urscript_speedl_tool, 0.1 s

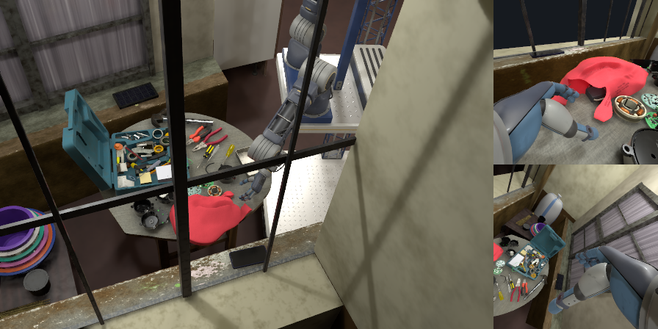R 55 875 1502, 0 100 0, -100 0 -6, 81, tips 13 -10 103, 18 89 104, 3 90 105, -11 90 102. L 106 1759 1255, -75 66 -3, -3 0 100, 63, tips 13 -1 105, 20 -77 106, 5 -77 105, -9 -34 56. Camera 1801, 6 78 62, 100 -7 0

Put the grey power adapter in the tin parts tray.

speedl(in_tool([0.000, 0.000, 0.000, 0.00, 0.00, 0.00]), a=5) # right
rq_move(0) # right
set_thumb([0.000, 0.000, 0.000]) # right
set_index([0.000, 0.000, 0.000]) # right
set_middle([0.000, 0.000, 0.000]) # right
set_ring([0.000, 0.000, 0.000]) # right
speedl(in_tool([-0.003, -0.021, 0.012, -0.01, 0.04, -0.01]), a=5) # left
rq_move(54) # left
set_thumb([0.000, 0.000, 0.000]) # left
set_index([0.000, 0.000, 0.000]) # left
set_middle([0.000, 0.000, 0.000]) # left
set_ring([0.000, 0.000, 0.000]) # left
